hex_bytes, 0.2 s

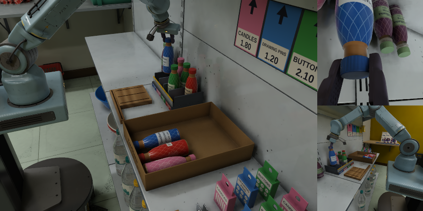R 30 391 1179, 18 91 36, -89 0 45, 31. Camera 641, 0 54 84, 100 1 0

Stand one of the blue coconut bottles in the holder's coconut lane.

73E7328787F68057F6B14
